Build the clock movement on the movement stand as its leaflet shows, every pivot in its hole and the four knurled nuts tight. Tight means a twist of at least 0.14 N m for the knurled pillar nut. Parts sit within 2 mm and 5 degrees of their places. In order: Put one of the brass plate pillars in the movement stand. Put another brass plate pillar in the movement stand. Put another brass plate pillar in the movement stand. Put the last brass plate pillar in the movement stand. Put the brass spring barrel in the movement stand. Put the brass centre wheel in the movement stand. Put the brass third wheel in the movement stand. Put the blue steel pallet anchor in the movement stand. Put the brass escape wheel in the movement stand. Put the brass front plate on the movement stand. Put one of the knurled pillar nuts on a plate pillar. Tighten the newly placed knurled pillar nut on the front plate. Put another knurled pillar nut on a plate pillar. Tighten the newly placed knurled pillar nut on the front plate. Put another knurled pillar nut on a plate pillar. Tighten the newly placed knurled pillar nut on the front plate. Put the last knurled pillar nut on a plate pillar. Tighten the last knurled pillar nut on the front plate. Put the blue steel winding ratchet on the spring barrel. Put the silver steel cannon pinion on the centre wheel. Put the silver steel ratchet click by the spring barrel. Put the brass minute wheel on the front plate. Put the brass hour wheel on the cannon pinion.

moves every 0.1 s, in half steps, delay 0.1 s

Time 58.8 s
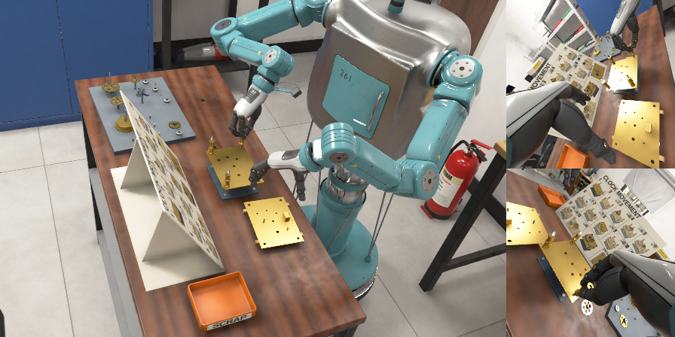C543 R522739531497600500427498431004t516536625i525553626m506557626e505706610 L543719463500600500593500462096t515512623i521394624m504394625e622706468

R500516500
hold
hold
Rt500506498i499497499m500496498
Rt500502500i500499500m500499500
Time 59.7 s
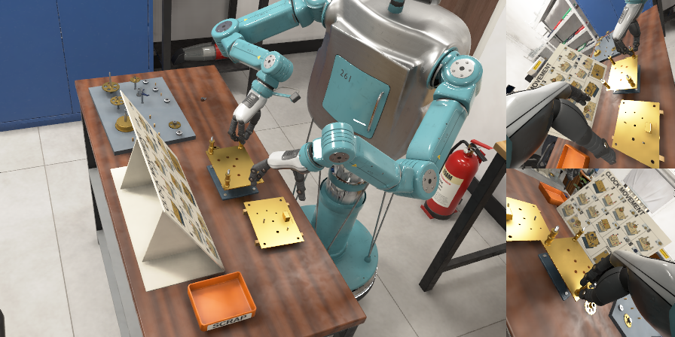C543 R522740531497600500427498431008t516534625i525554626m506559626e505707611 L543719463500600500593500462096t515512623i521394624m504394625e622706468

Rt500495499i501510500m500506499
Rt500492499i499512499m500509499
Rt500495499m500505499
Rt500497500i498504499
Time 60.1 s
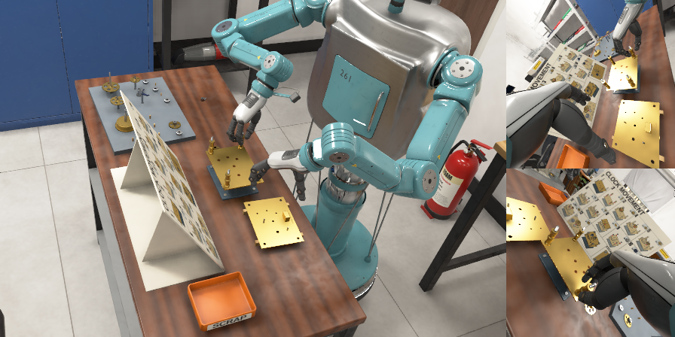C543 R522740531497600500427498431024t515527624i524566625m506567625e505707611 L543719463500600500593500462096t515512623i521394624m504394625e622706468

Ri499501500
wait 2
R496484502
R488466503t500497500i500503500m501503500
R459456510500504500500t500491500i500509500m501509500
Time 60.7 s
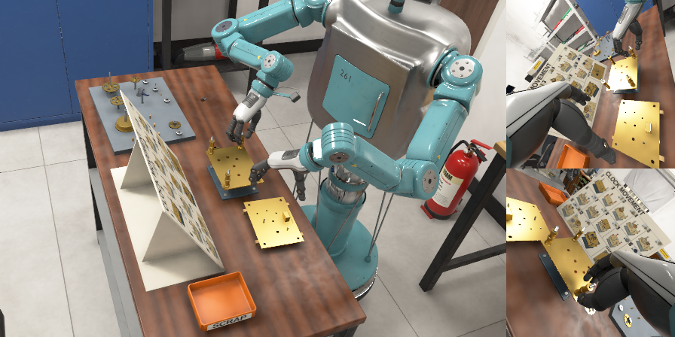C543 R521738531497600500428497431025t515527624i524567625m506567625e505706611 L543719463500600500593500462096t515512623i521394624m504394625e622706468

R426456520500508500500t500486500i500514500m500514500
R403472527500512500500t500484500i500516500m500516500
R393492529499514498500
R391506530499514498500i500506500e495472556
